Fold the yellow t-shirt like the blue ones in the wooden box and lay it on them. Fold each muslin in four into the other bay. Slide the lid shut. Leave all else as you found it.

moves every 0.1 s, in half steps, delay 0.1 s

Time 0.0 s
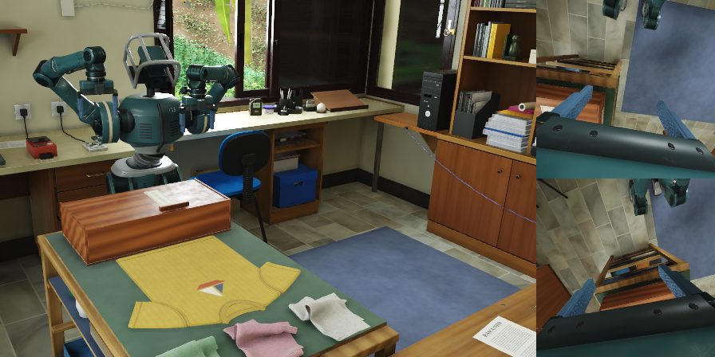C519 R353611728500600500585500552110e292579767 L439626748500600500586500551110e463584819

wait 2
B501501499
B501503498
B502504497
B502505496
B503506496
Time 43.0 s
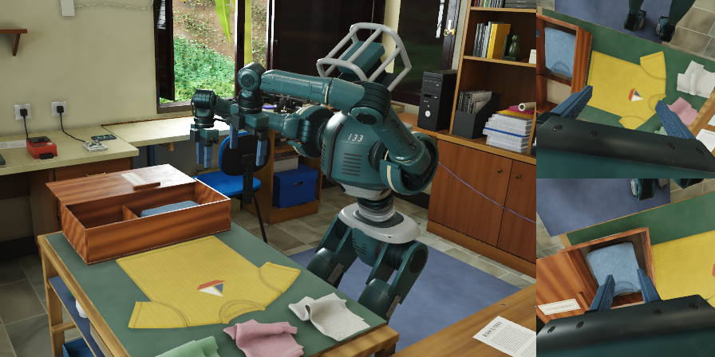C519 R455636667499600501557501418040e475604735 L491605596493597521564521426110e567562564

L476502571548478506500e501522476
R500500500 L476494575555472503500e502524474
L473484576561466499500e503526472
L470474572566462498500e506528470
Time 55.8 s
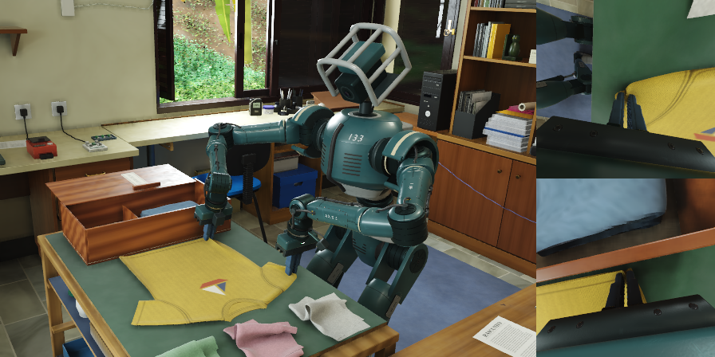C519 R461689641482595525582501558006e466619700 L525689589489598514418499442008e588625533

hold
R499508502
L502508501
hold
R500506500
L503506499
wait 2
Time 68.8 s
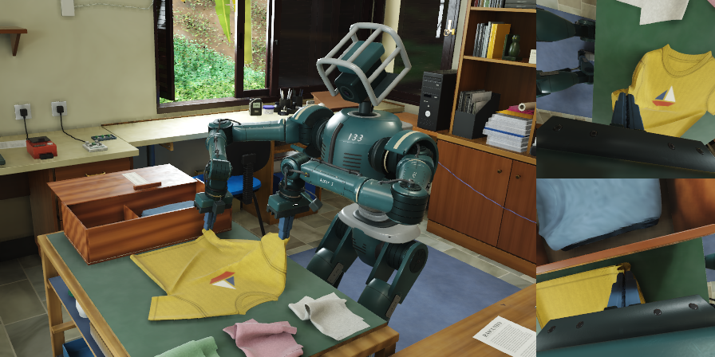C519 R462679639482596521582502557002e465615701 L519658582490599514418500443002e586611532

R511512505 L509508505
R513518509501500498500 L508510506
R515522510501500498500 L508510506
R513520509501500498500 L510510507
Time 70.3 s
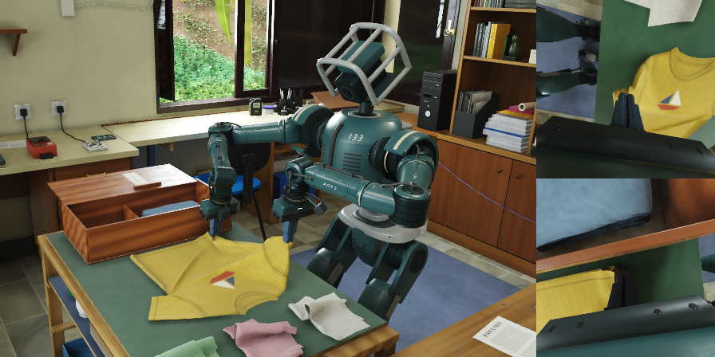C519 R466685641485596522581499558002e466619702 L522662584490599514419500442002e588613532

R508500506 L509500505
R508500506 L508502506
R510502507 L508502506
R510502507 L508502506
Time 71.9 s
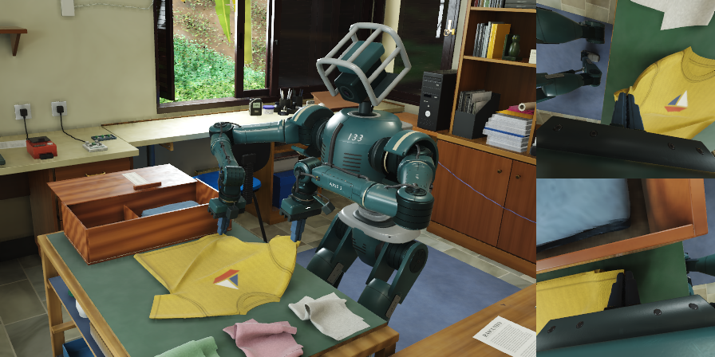C519 R472686645483596522581501558002e466619706 L527663588490599514419500442002e590614531

hold
R502500501501500498500
hold
hold
hold
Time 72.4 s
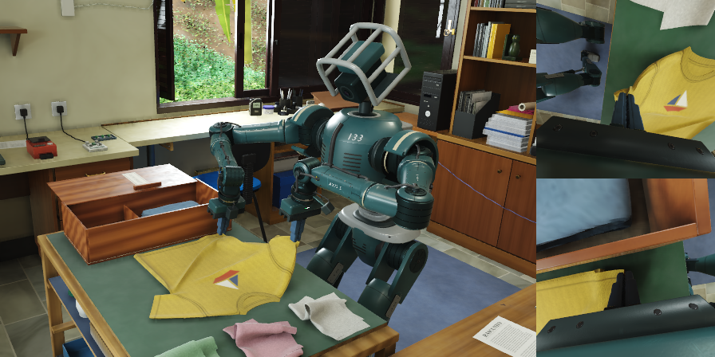C519 R472686645484596522581501558002e466619706 L527663588490599514419500442002e590614531

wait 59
R500502500
R496502498
R491504495503500499500
R488504494
R484504492
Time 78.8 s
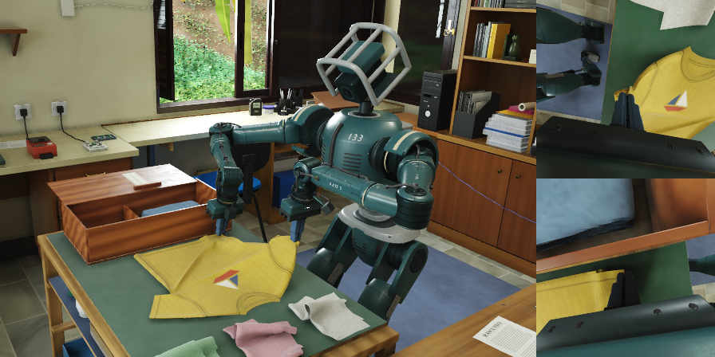C519 R470686645484596523581499558002e466620705 L527663588490599514419500442002e590614531

R482504491
R481506493
R483506494
R488504494
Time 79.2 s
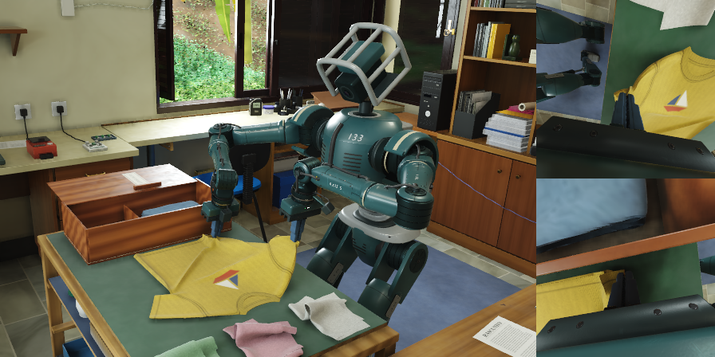C519 R466688643484596523581499558002e466620703 L527663588490599514419500442002e590614531

R491502495
R495500497
hold
hold
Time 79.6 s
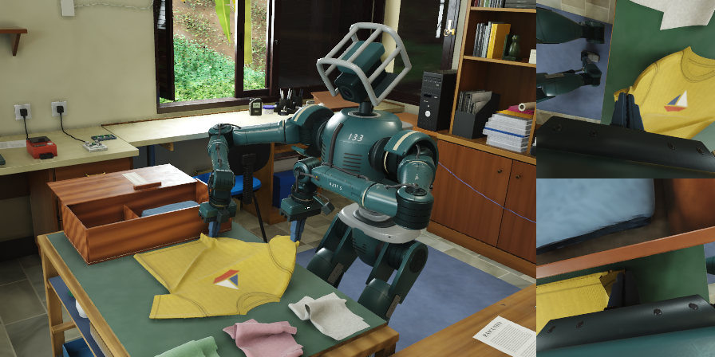C519 R465688642484596523581499558002e466620703 L527663588490599514419500442002e590614531

hold
R500502500500502500533
hold
R500500500
hold
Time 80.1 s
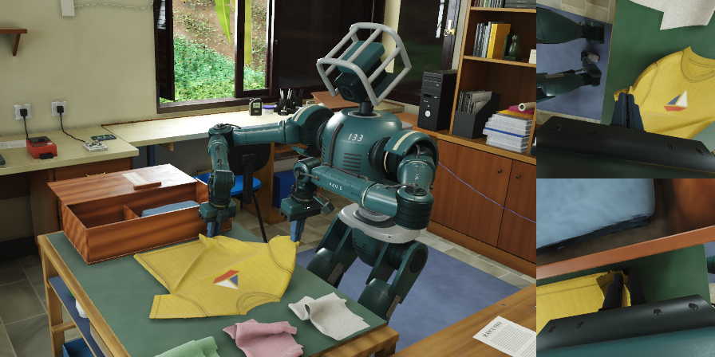C519 R465688642485596523582499557017e466620703 L527663588490599514419500442002e590614531

hold
hold
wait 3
R501494498
R502486496
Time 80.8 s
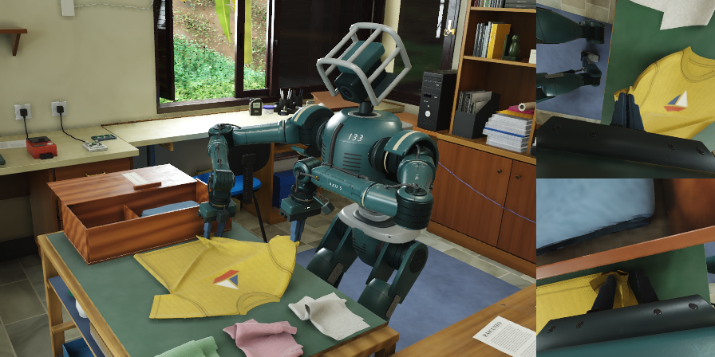C519 R465688642485596523582499557035e466620703 L527663588490599514419500442002e590614531

R503478495
R503474495500498500500
R504470493
R504470493
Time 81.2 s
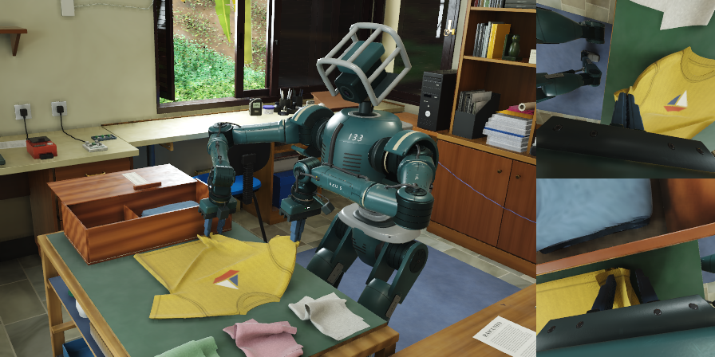C519 R465684642484596523582499558035e466618702 L527663588490599514419500442002e590614531

R503476495
R502484496
R501490498
hold
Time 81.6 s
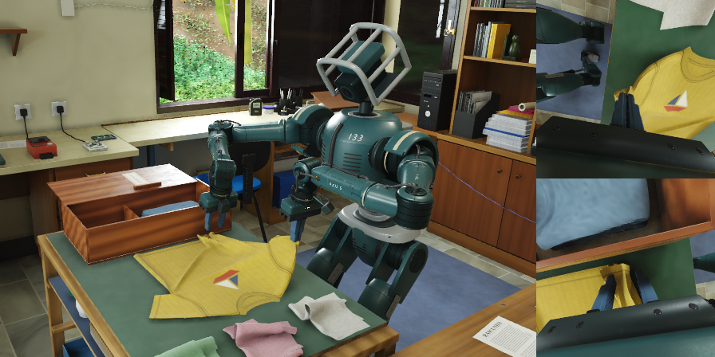C519 R466678640484596523581500558035e466616702 L527663588490599514419500442002e590614531

R500500500
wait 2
L504498497
L509498496
L510498494
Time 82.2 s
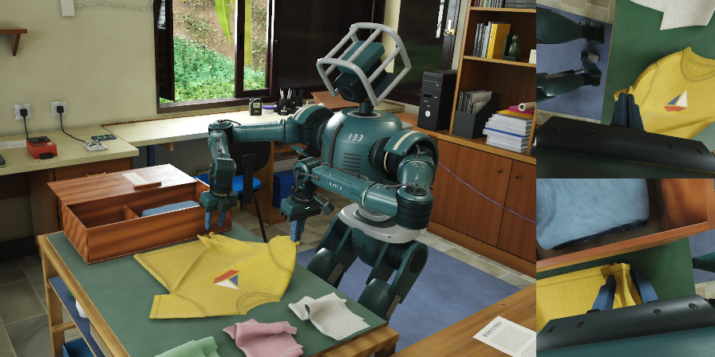C519 R466678640484596523581500558035e466616701 L528662588490599514419500442002e591614531

L510498494
L510498494500502500500
L510498494
L512498495
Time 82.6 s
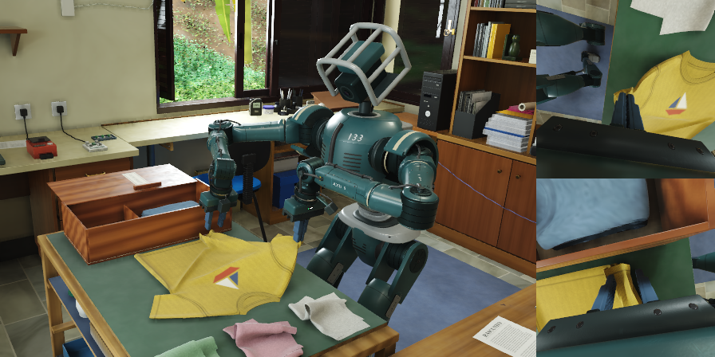C519 R466678640484596523581499558035e466616701 L529662587490598514418500442002e593614531

L512498495501500498500
L510498494
L510498494
L510498494500500500500
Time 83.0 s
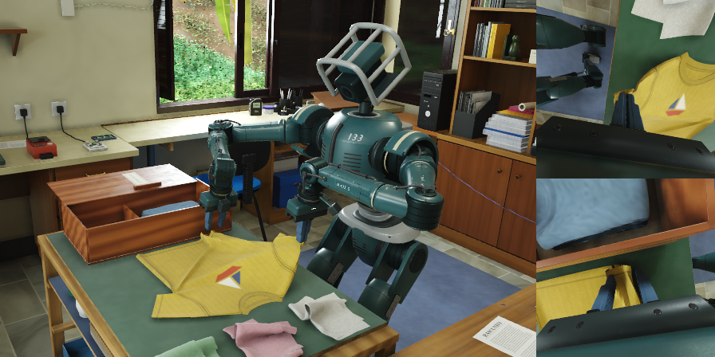C519 R466678640484596523581499558035e466616702 L532662586490598515418500443002e596614530

L512498495
L512500495
L510500494
L497500501
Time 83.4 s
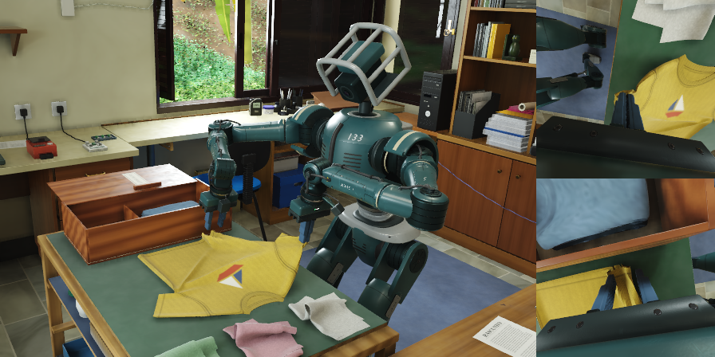C519 R466678640484596523581499558035e466616702 L533662585490598515418500443002e598614530

hold
hold
hold
hold
hold
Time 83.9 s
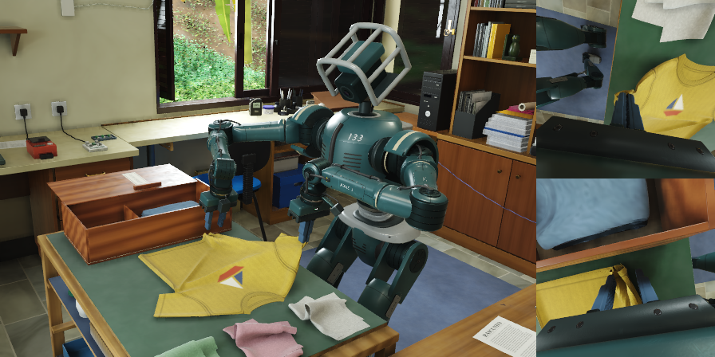C519 R466678640484596523581499558035e466616701 L533662585490598515418500443002e597614530

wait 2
R496500498498500499505 L497502501
R492500494495500497515 L493506501
R487502491491500495500 L489510504
R483506489490500493511 L487512504
R485508490492500494500 L485514504498500499500
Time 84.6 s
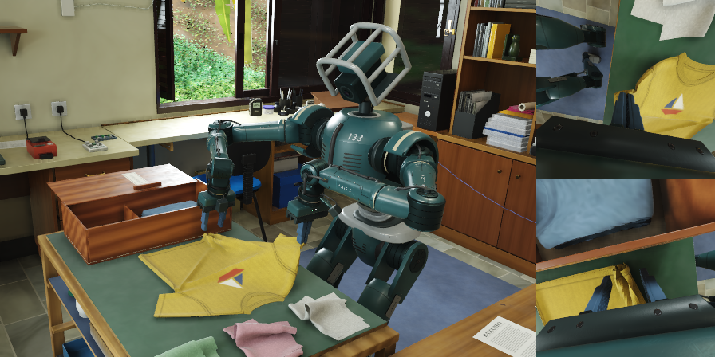C519 R464678639487597519581500558055e466617703 L531663586490598515418500443002e594615530

R490510493491500495500 L484514501
R495514497493500496500 L487514500
R497516501494500495500 L489512499
R498520499 L492512498
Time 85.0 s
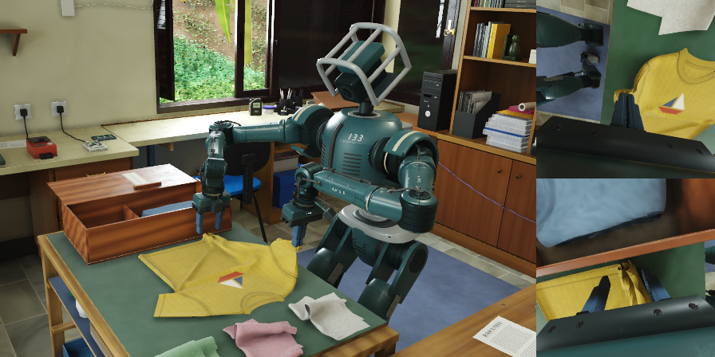C519 R462681638490599514581500558056e466618705 L528666586490598514418500443002e592616531

R500524500496500498500 L492512498
R500526500496500498500 L494510499
R499524502 L494508499
R500520500498500499500
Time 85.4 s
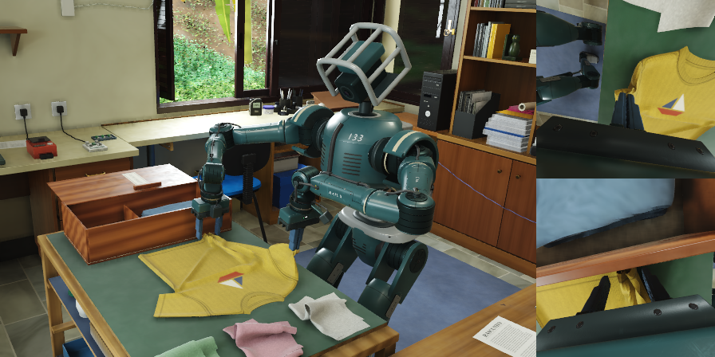C519 R462685638493599511582500558056e466620706 L526668586490599514418500443002e591617531

R500516500 L498504499
hold
R500502500
hold
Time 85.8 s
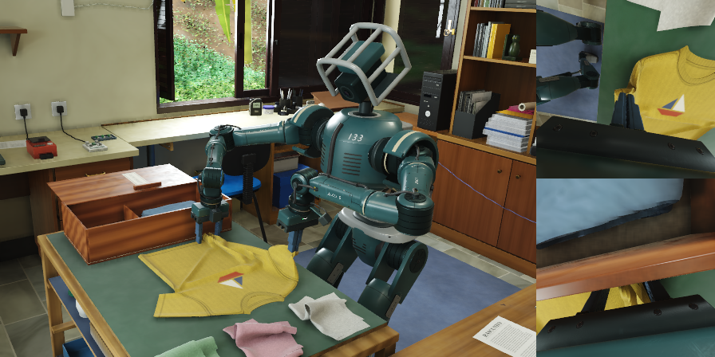C519 R462689638493599510582500558056e467622706 L526669586490599514418500443002e590617531

hold
hold
hold
R500500500500500500484
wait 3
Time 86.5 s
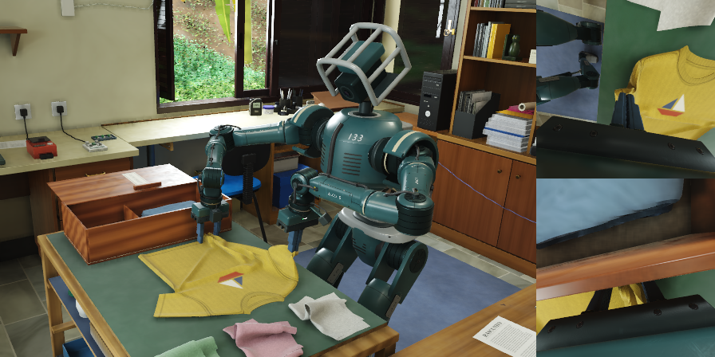C519 R462689638493599510582500558040e467622706 L526669586490599514418500443002e590617531

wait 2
R500500500500500500490
R500500500500500500490
R500500500500500500490
R500500500500500500494
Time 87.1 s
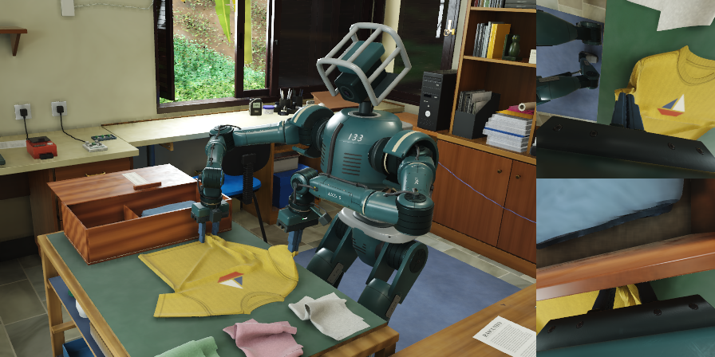C519 R462689638493599510582500558030e467622706 L526669586490599514418500443002e590617531

hold
hold
R500500500500500500490
R500500500500500500490
